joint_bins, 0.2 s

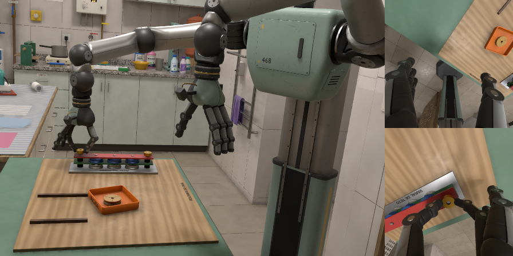R joints 72 60 -83 72 -79 -6 157, 540 -488 86, 0 -1 -100, 56 -83 1, 21, tips 0 -21 144, 23 81 144, 0 18 146, -23 78 145. L joints 117 14 -119 95 -66 24 -101, 542 63 263, 0 0 -100, 0 -100 0, 126, tips 0 76 145, 23 -74 147, 0 -74 147, -23 -74 147. Torso joints 880. Base. Camera 1247 709 527, -70 -67 -24, -71 70 9

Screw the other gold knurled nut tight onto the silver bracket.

128 128 127 127 128 128 122 12 128 124 130 128 127 128 128 134 130 128 128 128 128 128 128 128 128 128 128 255 128 128 128 128 128 128 128 128 128 128 128 128 128 128 128 128
